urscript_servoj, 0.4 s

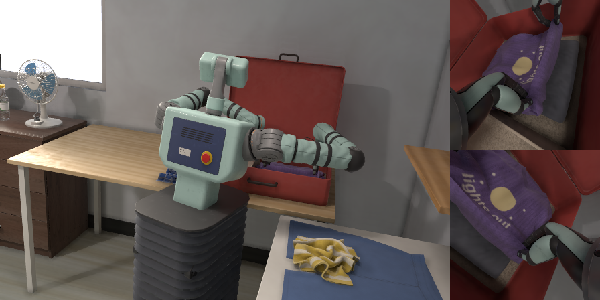R joints 59 74 -42 108 107 -98 58, 497 -290 107, -36 -11 -93, 89 27 -37, 1, tips 11 35 103, 14 49 104, 3 48 104. L joints 106 34 -89 105 96 -69 104, 434 -76 108, -36 -11 -93, -89 34 30, 0, tips 14 -38 102, 14 -50 105, 4 -45 103. Torso joints 186. Base. Camera -1223 -791 748, 83 47 -31, 51 -86 8
servoj([1.0384, 1.2904, -0.7408, 1.8840, 1.8697, -1.7038, 1.0207]) # right
rq_move(253) # right
set_thumb([0.011, 0.035, 0.103]) # right
set_index([0.014, 0.049, 0.104]) # right
set_middle([0.003, 0.048, 0.104]) # right
servoj([1.8555, 0.5959, -1.5520, 1.8380, 1.6791, -1.2034, 1.8073]) # left
rq_move(255) # left
set_thumb([0.014, -0.038, 0.102]) # left
set_index([0.014, -0.050, 0.105]) # left
set_middle([0.004, -0.045, 0.103]) # left
set_torso([0.186])
set_base([0.000, 0.000, 0.0000])

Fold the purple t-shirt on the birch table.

servoj([0.9817, 1.3130, -0.7584, 1.9174, 1.8630, -1.6861, 1.0170]) # right
rq_move(255) # right
set_thumb([0.016, 0.059, 0.091]) # right
set_index([0.016, 0.032, 0.097]) # right
set_middle([0.004, 0.041, 0.100]) # right
servoj([1.8100, 0.5622, -1.5682, 1.8579, 1.6400, -1.1748, 1.8530]) # left
set_thumb([0.016, -0.057, 0.091]) # left
set_index([0.017, -0.031, 0.096]) # left
set_middle([0.004, -0.041, 0.101]) # left
